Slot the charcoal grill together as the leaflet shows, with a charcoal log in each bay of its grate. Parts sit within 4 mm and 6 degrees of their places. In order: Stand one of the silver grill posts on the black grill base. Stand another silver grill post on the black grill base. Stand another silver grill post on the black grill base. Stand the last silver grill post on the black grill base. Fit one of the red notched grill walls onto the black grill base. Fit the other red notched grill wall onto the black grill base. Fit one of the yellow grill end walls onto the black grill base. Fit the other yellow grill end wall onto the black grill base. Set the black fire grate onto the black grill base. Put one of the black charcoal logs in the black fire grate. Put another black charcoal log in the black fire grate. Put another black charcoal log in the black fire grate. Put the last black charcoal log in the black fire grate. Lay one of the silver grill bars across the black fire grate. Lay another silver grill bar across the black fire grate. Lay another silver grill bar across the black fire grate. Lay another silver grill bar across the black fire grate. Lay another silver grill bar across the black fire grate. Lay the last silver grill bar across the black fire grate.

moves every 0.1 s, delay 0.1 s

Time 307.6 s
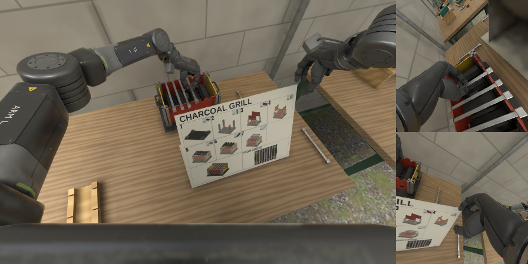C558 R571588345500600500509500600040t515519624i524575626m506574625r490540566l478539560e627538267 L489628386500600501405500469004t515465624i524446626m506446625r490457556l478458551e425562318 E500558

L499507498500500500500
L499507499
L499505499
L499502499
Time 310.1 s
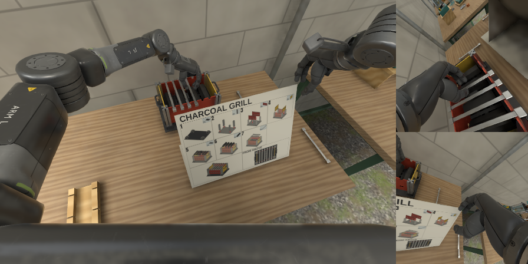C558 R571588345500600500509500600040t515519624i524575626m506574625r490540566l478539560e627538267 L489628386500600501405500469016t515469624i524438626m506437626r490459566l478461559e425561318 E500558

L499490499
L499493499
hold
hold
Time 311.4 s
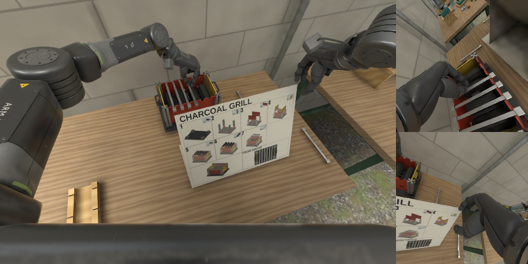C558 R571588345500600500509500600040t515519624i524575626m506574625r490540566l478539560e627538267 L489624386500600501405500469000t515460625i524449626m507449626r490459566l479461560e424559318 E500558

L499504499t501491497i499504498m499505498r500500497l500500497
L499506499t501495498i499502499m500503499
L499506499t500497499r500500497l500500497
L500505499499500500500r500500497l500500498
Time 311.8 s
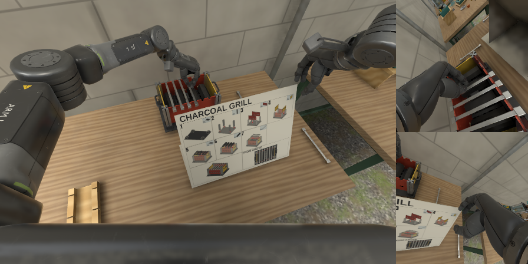C558 R571588345500600500509500600040t515519624i524575626m506574625r490540566l478539560e627538267 L489626386500600500405500469000t515458624i524450625m506450625r490459564l479460557e424560318 E500558

L499504499l500499498
L499504499r500499498
L498504499
L499502499
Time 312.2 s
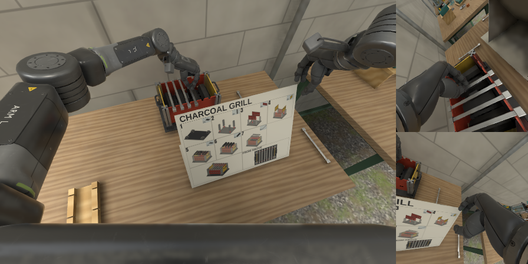C558 R571588345500600500509500600040t515519624i524575626m506574625r490540566l478539560e627538267 L489628386500600499405500469000t515459624i524450625m507450625r490459561l478460555e425562318 E500558

L500501499
L501500500
L502500500
L502499500
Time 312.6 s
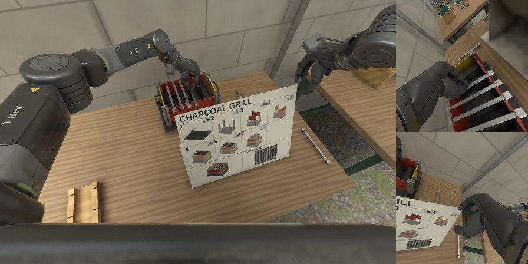C558 R571588345500600500509500600040t515519624i524575626m506574625r490540566l478539560e627538267 L489629387500600500405500469000t515459624i524450625m507450625r490459561l478459555e426562318 E500558

L502499499
L502499499
L501496499
L500490499
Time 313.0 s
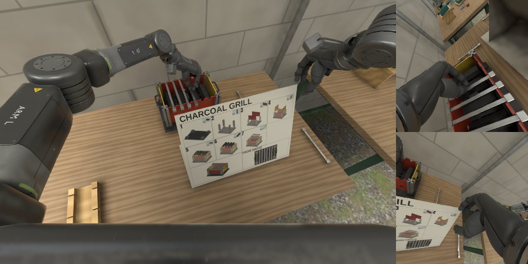C558 R571588345500600500509500600040t515519624i524575626m506574625r490540566l478539560e627538267 L490629387500600499405500469000t515459624i524450625m507450625r490459561l478459555e427563318 E500558

L499485500
L499481499
L499483499
L499486499
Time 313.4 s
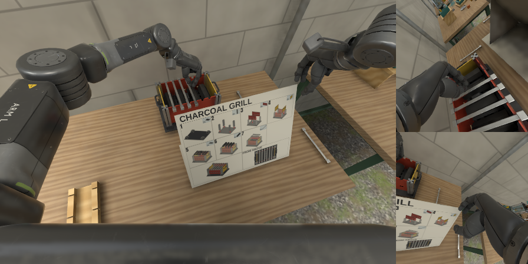C558 R571588345500600500509500600040t515519624i524575626m506574625r490540566l478539560e627538267 L490624387500600500405500469000t515459624i524450625m507450625r490459561l478459555e427560318 E500558

L499492499
hold
L499498499
hold
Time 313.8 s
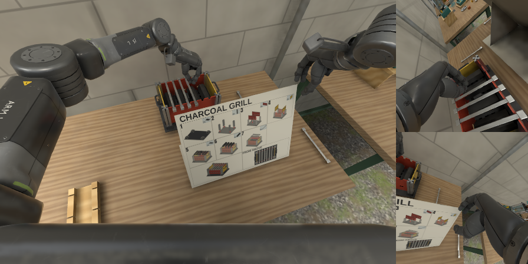C558 R571588345500600500509500600040t515519624i524575626m506574625r490540566l478539560e627538267 L490621387500600499405500469000t515459624i524450625m507450625r490459561l478459555e426558318 E500558

hold
L498502499
L497505498
L496509498501499500500
L496512498
L496513498
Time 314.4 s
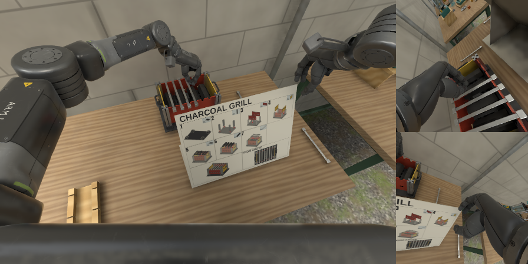C558 R571588345500600500509500600040t515519624i524575626m506574625r490540566l478539560e627538267 L490623387500600500405500469000t515459624i524450625m507450625r490459561l478459555e425559318 E500558

L496511498
L497507498
L498505499
L499503499
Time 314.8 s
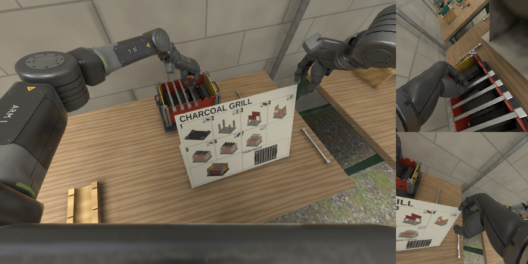C558 R571588345500600500509500600040t515519624i524575626m506574625r490540566l478539560e627538267 L489628386500600500405500468000t515459624i524450625m507450625r490459561l478459555e425562318 E500558

L500501499
L501500499
L502500499
L502500500
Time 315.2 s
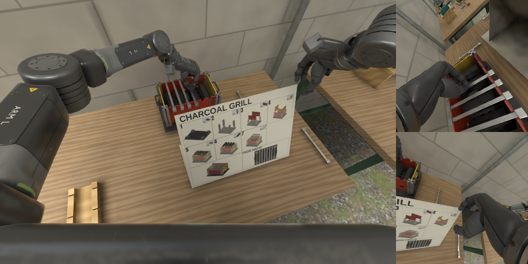C558 R571588345500600500509500600040t515519624i524575626m506574625r490540566l478539560e627538267 L489629387500600500405500468000t515459624i524450625m507450625r490459561l478459555e426562318 E500558

L502500500
L502499500
L502498499
L501493499
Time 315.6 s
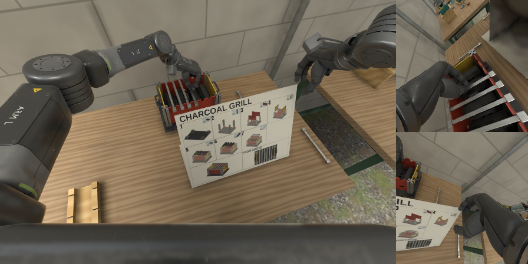C558 R571588345500600500509500600040t515519624i524575626m506574625r490540566l478539560e627538267 L490630387500600500405500468000t515459624i524450625m507450625r490459561l478459555e427563318 E500558

L500487499
L499482499
L498481499
L498484499
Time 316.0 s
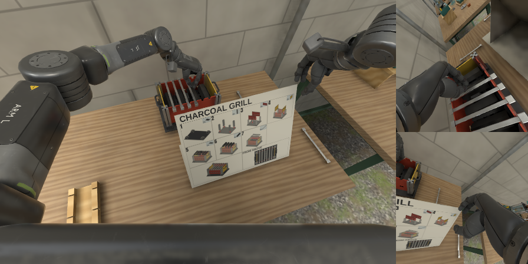C558 R571588345500600500509500600040t515519624i524575626m506574625r490540566l478539560e627538267 L491626387500600500405500468000t515459624i524450625m507450625r490459561l478459555e426561318 E500558

L499489499
hold
hold
hold
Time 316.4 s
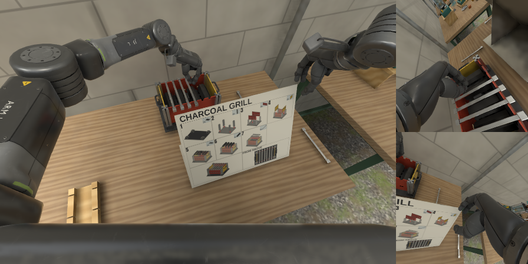C558 R571588345500600500509500600040t515519624i524575626m506574625r490540566l478539560e627538267 L491622387500600500405500468000t515459624i524450625m507450625r490459561l478459555e426558318 E500558

L498502499
L497505498
L496509498
L495512498500501499500
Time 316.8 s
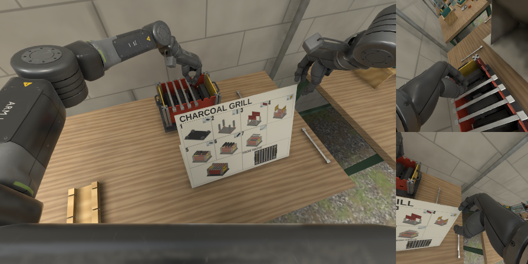C558 R571588345500600500509500600040t515519624i524575626m506574625r490540566l478539560e627538267 L490623387500600500405500468000t515459624i524450625m507450625r490459561l478459555e426559318 E500558

L495513498
L496511498
L497507498
L498505498
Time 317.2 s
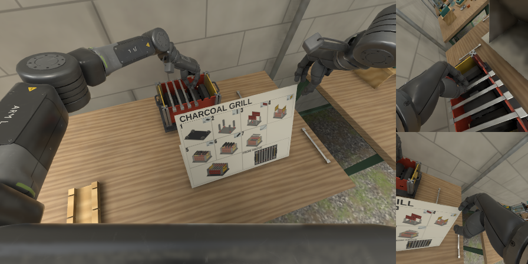C558 R571588345500600500509500600040t515519624i524575626m506574625r490540566l478539560e627538267 L489628387501600500405501469000t515459624i524450625m507450625r490459561l478459555e425562318 E500558

L499503499
hold
L501500499
L501500500
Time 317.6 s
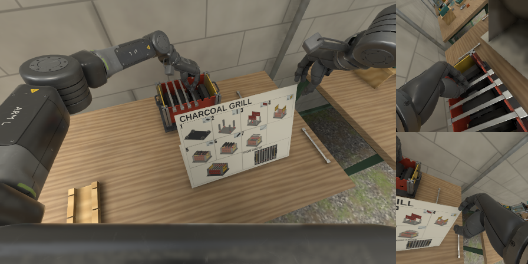C558 R571588345500600500509500600040t515519624i524575626m506574625r490540566l478539560e627538267 L489630387500600500405500469000t515459624i524450625m507450625r490459561l478459555e426563318 E500558

L502500500
L502499500
L502499499i500504499
L502498499
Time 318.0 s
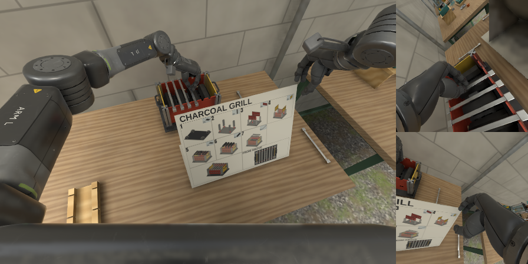C558 R571588345500600500509500600040t515519624i524575626m506574625r490540566l478539560e627538267 L490630387500600500405500469000t515459624i524450625m507450625r490459561l478459555e427563318 E500558

L501494499
L501488499t501493497i498503499m499503498
L499483500t501496498i499500499m500502499r500500499
L499481499t501496499i499501500
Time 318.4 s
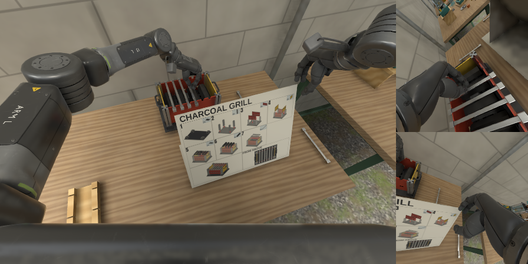C558 R571588345500600500509500600040t515519624i524575626m506574625r490540566l478539560e627538267 L491627387500600500405500469000t515459624i524451625m506450625r490459561l478459555e427562318 E500558

L498484499
L499489499
L499494499r500500501
Lt500497499i499501499
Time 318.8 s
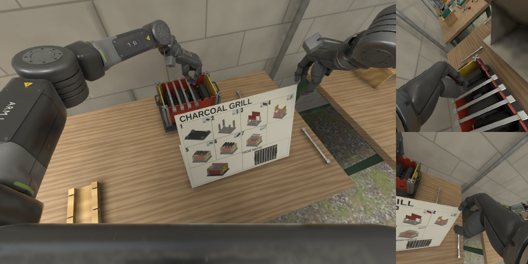C558 R571588345500600500509500600040t515519624i524575626m506574625r490540566l478539560e627538267 L491622387500600500405500469000t515459624i524450626m507450625r490459560l478459555e426559318 E500558

Lm499501499l501501501
Lr500500501
Lt501495499
Lm500502500
hold
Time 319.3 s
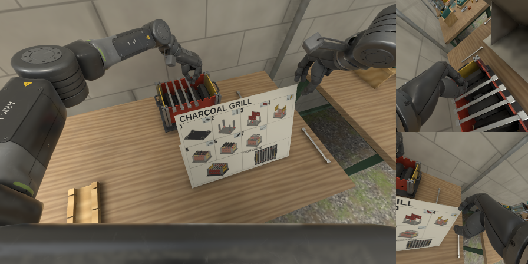C558 R571588345500600500509500600040t515519624i524575626m506574625r490540566l478539560e627538267 L491622387500600500405500469000t514460625i523452625m506450625r490459561l479460556e426559318 E500558

Lt501496499m500501500
Li501499500
Lr500500501l500500501
hold
Lt501497498i501498500r500500502l500500501
Ll500500501
Lt501497499
Rt500501500i500499500 Lt501495499i500499500m500502499r499500500
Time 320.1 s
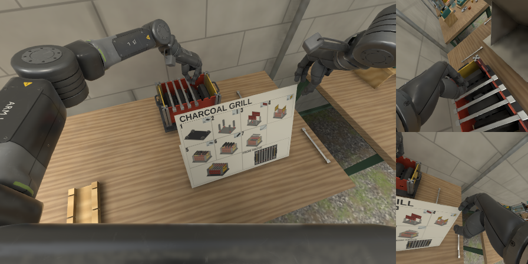C558 R571588345500600500509500600040t515519624i524575626m506574625r490540566l478539560e627538267 L491622387500600500405500469000t514460624i523452625m506450625r490459563l479460557e426559318 E500558

R502498498500501500500t500502500i500498500m500498500 Lr500500498l500500499
R507496498500503500500t500506499i500497499l500500499 Lm500501499r500500498l500500498
R518493496500506500500t500502500i500497500m500498500l501500500 Li500498500
R530490495500510500500t500502500i500498500
R542489493500514500500t500507499i499495499m500496499r500500498l500500499 L499499498
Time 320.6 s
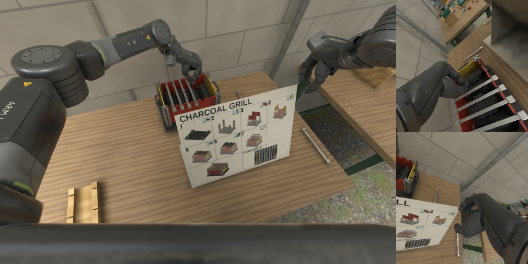C558 R575587345500600500513500599034t515523624i524572625m506572625r490540566l479539559e628539265 L491622387500600500405500469000t514460624i523452625m506450625r490459562l478460556e426559318 E500558

R551490491500517500500t500499500i500499500m500499500r500500501l500500501
R554497491500519499500t500505499i500497499m500497499r500500499l500500499
R551506492500520499500t500497501i500502501m500501501r500500501l500500501 Lr500500499
R541520493500520499500t500505500i500498500m500498500r500500499l500500499
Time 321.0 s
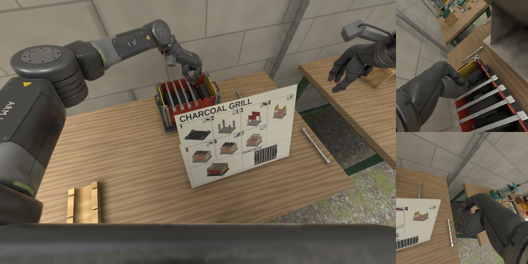C558 R593584342500600500534501594029t515525624i524569625m506570625r490540566l479539559e631543255 L491622387500600500405500469000t514460624i523452625m506450625r490459562l478460556e425559318 E500558

R531534495500520500500t501510498i499495499m500495499r500500497l500500498 Lt500495498
R523547496500520500500t500499500i501500500m501500500r500500501l501500500
R518554496500520499500i500502501e499504505 Li501498500
R515557496501520499500m500503501r500500502l500500502e497502513
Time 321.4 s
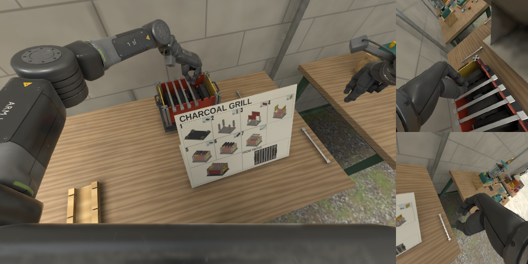C558 R608597340499600499559501581019t516532623i523566624m506567624r490540564l479539558e632546251 L490622387500600500405500469000t514460624i523452625m506450625r490459561l478460555e425559318 E500558

R514558497501520499500i500501500e496502518 Lt501496499
R514558497500519500500e495504523
R514558497500519500500
R515558496500520500500
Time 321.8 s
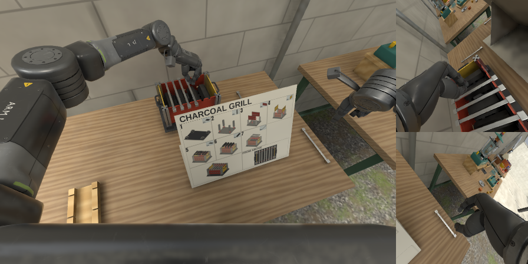C558 R614620339500600500578500562029t515525624i524569625m506570625r490540566l478539560e631548257 L490622387500600500405500469000t514460624i523452625m506450625r490459561l478460555e426559318 E500558

R514557497501520499500
R513553497501517499500
R510547498501514500500e488515527
R507536498500510500500e489513522
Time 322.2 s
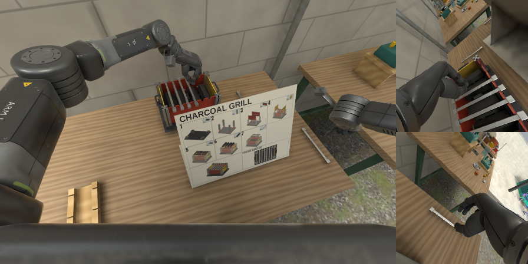C558 R620644338500600500592500540029t515525624i524569625m506570625r490540566l478539560e627553269 L490622387500600500405500469000t514460624i523452625m506450625r490459561l478460555e425559318 E500558

R503526498500506500500e491510517
R501516498e495508508
R500507499e498506503
R499501499e500504499
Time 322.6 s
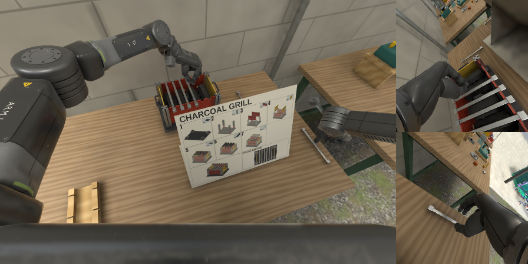C558 R622656338500600500595500531029t515525624i524569625m506570625r490540566l478539560e624557275 L490622387500600500405500469000t514460624i523452625m506450625r490459561l478460555e425559318 E500558

hold
hold
hold
hold
hold
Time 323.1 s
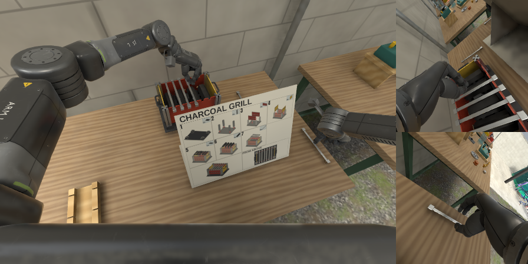C558 R622657338500600500595500531029t515525624i524569625m506570625r490540566l478539560e624558275 L490622387500600500405500469000t514460624i523452625m506450625r490459561l478460555e425559318 E500558

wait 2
R499499499t500502500i500497500m500497500
R499502499t500504500i500496500m500495500
R499509500i500496500m500495500
R498515500t500503500i500495500m500495500
R497518499t500503500i500495500m500495500
R498517499i500495500m500495500
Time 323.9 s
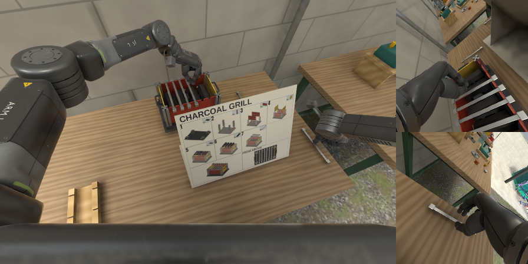C558 R622661338500600500595500532019t515529624i524563625m506563625r490540566l478539560e622561277 L490622387500600500405500469000t514460624i523452625m506450625r490459561l478460555e425559318 E500558

R498511499t500503500i500495500m500495500
R499505499t500503500i500495500m500495500
R499501499t500503500i500495500m500495500
Rt499503500i500495500m500495500
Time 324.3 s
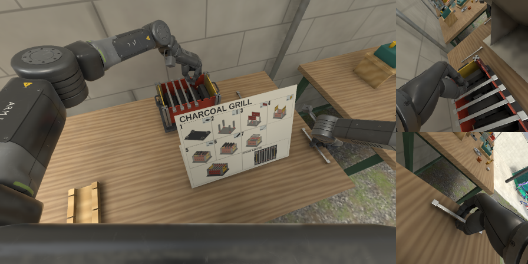C558 R622666338500600500595500531011t516532624i524558625m506558625r490540566l478539560e621563278 L490622387500600500405500469000t514460624i523452625m506450625r490459561l478460555e425559318 E500558

Rt499503501i500494500m500495500
Rt500504501i500495500m500499500
Rt501503499i499498499m500498499l501500499
Rt501507497i499497498m500497498r500500497l501500497
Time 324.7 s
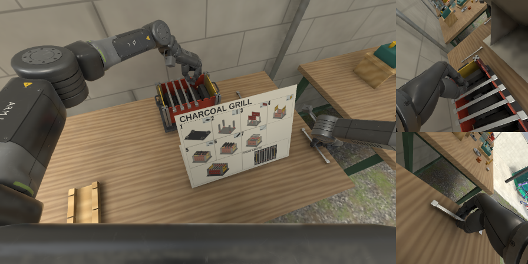C558 R622665338500600500595500531005t515534625i524553626m506554626r490540566l478539560e622563278 L490622387500600500405500469000t514460624i523452625m506450625r490459561l478460555e426559318 E500558

Rt501508496m500495497
Rt501510497i499494498m500494498r500500497l501500497
Rr500500497l501500497
Rr500500497
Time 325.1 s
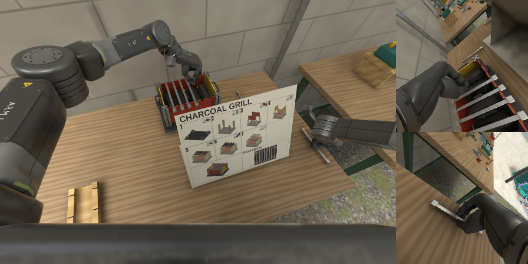C558 R622666338500600500595500531004t515534624i524553625m507553625r490540563l479539557e621563278 L491622387500600500405500469000t514460624i523452625m506450625r490459561l478460555e426559318 E500558

hold
R498496500r500500497l500500498
R498489501500502500500
R497478504500505500500
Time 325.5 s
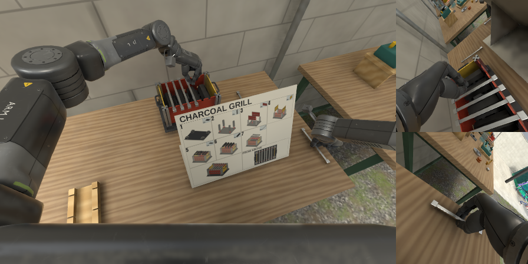C558 R622665338500600500595500531004t515534624i524553626m507553626r491540560l479539554e622563278 L490622387500600500405500469000t514460624i523452625m506450625r490459561l478460555e426559318 E500558

R496466508500509500500i499496498r499501498l500501498e500487504
R494456513500514500500e498483508
R492449518500518500500
R491449521500520500500t502510498r500501499l500501499
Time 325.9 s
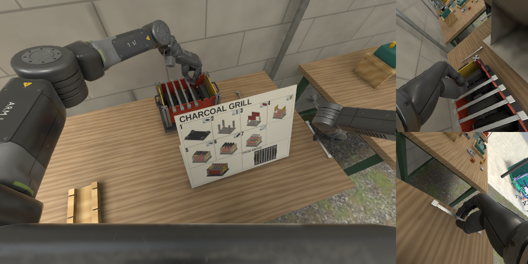C558 R620654342500600500598500520004t515534624i524553625m507553626r490540557l479540552e622558279 L490622387500600500405500469000t514460624i523452625m506450625r490459561l478460555e425559318 E500558

R491449524500520500500
R490451527500521500500
R488453529500521500500t501510497r500502499l500501500e477487532
R487456533500521499500
